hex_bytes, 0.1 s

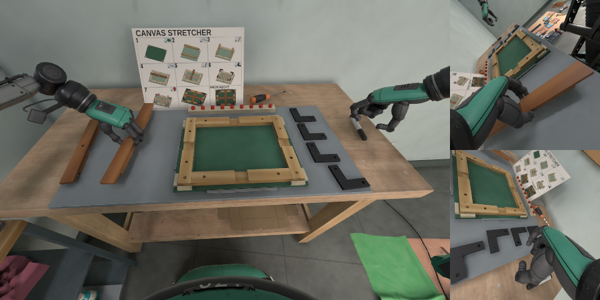R 409 330 371, 0 100 -1, -74 1 67, 23, tips 16 20 106, 17 73 108, 6 43 74, -10 41 66, -21 39 60. L -298 394 361, 0 100 -1, -100 0 -1, 30, tips 15 -24 124, 23 -69 125, 6 -69 125, -10 -40 60, -21 -40 54. Base. Head -3 46. Camera 462, 0 77 64, 100 0 0

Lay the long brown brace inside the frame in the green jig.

800800800800800800C248008008008008008008008008008008008008008008008126BD7BC80080D696D7A800800800800800800800800800800800800800800800800800800800800
